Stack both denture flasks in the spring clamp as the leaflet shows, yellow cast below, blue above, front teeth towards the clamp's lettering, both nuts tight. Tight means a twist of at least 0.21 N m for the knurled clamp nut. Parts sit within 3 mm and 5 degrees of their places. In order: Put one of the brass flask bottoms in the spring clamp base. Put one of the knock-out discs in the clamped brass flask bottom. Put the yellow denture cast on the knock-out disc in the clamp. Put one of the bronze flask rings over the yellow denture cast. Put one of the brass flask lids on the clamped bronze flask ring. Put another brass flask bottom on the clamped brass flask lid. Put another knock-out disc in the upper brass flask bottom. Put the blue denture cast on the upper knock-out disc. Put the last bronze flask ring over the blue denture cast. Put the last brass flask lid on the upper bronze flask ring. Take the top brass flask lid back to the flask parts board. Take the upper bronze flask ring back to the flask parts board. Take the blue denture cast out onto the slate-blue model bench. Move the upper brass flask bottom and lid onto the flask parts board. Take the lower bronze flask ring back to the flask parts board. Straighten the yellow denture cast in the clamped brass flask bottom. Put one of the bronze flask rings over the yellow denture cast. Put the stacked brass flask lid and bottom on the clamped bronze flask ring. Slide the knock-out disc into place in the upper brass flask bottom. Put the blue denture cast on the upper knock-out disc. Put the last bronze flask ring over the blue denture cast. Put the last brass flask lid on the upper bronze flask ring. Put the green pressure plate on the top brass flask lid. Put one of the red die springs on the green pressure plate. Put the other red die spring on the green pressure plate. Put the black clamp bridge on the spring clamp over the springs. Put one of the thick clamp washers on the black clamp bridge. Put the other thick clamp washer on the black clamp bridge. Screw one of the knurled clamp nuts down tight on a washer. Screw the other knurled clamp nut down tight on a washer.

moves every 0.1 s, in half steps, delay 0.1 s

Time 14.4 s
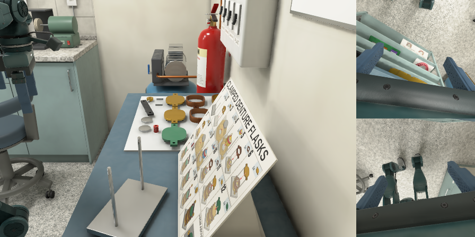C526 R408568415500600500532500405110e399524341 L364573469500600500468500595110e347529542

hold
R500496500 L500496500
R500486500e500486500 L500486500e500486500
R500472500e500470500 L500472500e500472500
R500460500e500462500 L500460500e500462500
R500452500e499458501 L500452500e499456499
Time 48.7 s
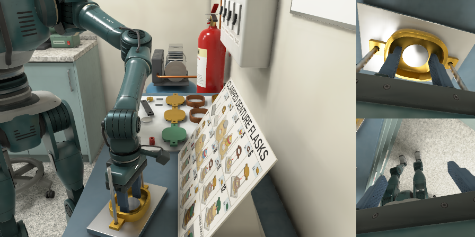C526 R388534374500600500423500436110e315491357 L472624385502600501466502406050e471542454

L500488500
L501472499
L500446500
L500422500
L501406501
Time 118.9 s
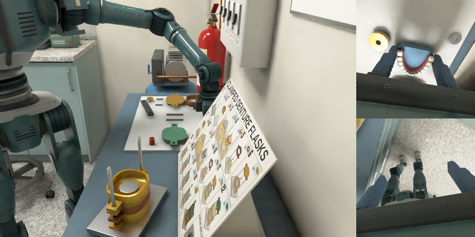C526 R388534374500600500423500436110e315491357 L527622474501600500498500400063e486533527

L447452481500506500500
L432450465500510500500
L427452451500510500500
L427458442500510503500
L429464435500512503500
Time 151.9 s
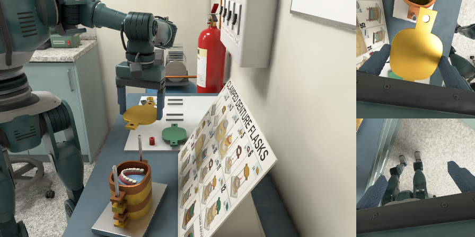C526 R388534374500600500423500436110e315491357 L476579413495600501403495524087e488538488

L483492396
L485502402499504501500
L488510413
L492518445
L497518473
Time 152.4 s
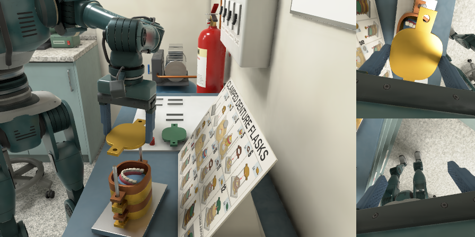C526 R388535374500600500423500436110e315491357 L472580386495600502404494527087e478535461

L500512492
hold
hold
hold
L501498501
L501500501499502499500
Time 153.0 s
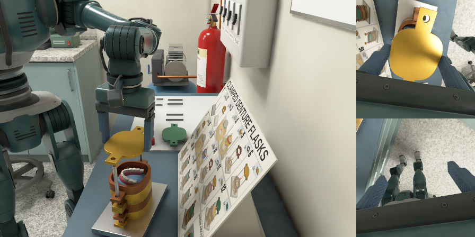C526 R388535374500600500423500436110e315491357 L472583385495600501404495527087e476536458

L500504503
L499508501
L500508500
L500506500
L500506500
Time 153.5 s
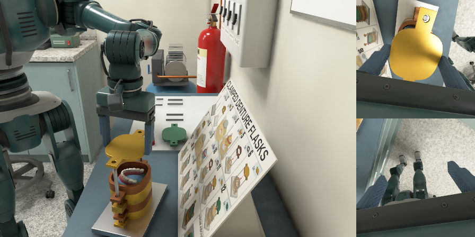C526 R388535374500600500423500436110e315491357 L472585385496600501404496528087e476537459

L500508500
L500512500
L501516499
L501518499
L503518500
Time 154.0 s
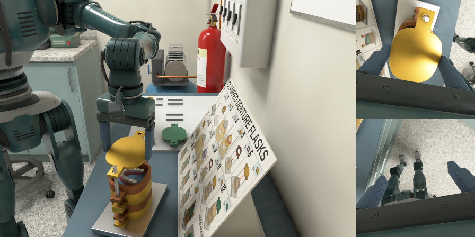C526 R388534374500600500423500436110e315491357 L472589385496600501404495527087e476538459

hold
L503510503500502500500
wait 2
L503506503
L503500503
L503496503
L503490503
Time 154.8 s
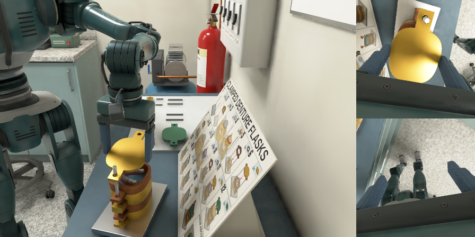C526 R388535374500600500423500436110e315491357 L472589385496600501404496527087e476539459

hold
hold
hold
L501490501496500501500
L501490501493498501500
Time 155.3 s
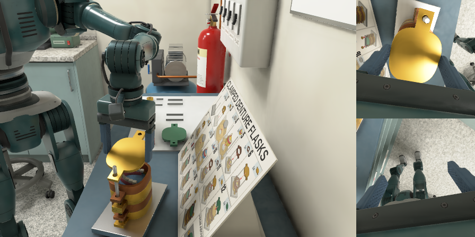C526 R388535374500600500423500436110e315491357 L472589384495600500404495528087e476539459

L501488501491498503500
L501484501490500501500
L500480503489498502500
L500476503489498502500
L498472504489498502500
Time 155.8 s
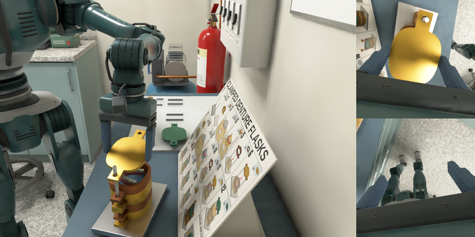C526 R388535374500600500423500436110e315491357 L472589384493599491404496527087e478540464

L500466506489498502500
L500462506489498502500
L500458506489498502500
L496462504491500503500
L499494501497500503460
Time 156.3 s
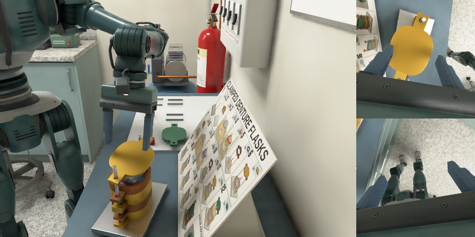C526 R388534375500600500423500436110e315491357 L472582385492598480403497525077e481540469

L500504497499500501460
L500502500500500500460
L499498501500500500460
L500500500500500500460
L500500500500500500460
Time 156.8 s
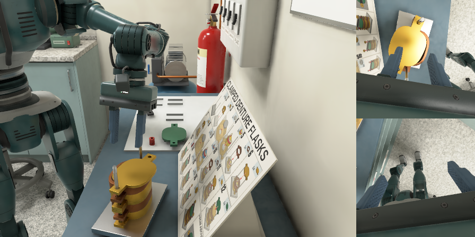C526 R388534374500600500423500436110e315491357 L472582385491597479403496525042e481541470

L500500500500500500463
L500500500
hold
hold
L501504499503504497540
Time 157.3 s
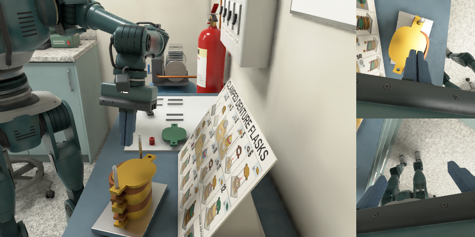C526 R388534374500600500423500436110e315491357 L472582385491597479403496525000e481541470

L504508499507508496540
L504516499510510493540
L506522497512512492540
L509528497514514492540
L507530499514514492540
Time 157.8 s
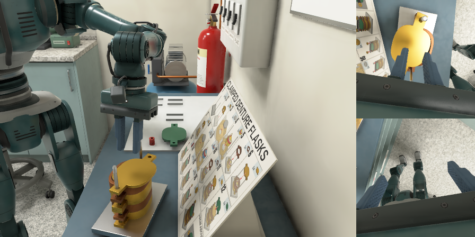C526 R388534374500600500423500436110e315491357 L473587384495599489406499533032e480540466

L506530497513514491540
L506528497512512492540
L504528499509510495540
L504526499507506496537
L501524499
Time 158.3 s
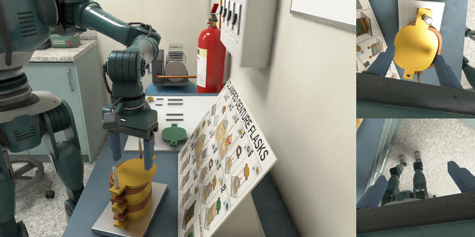C526 R388534374500600500423500436110e315491357 L475595384500600500410500544077e476540459

L500520500
L500516500
L500512500
L499510499
L500510500
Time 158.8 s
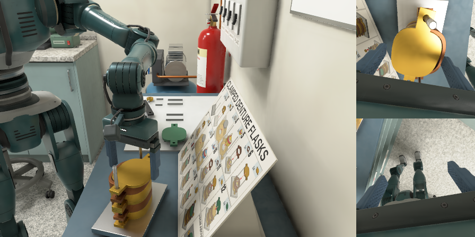C526 R388534374500600500423500436110e315491357 L475599384501600502410500544100e474541458

L500510500
L500510500
hold
hold
hold
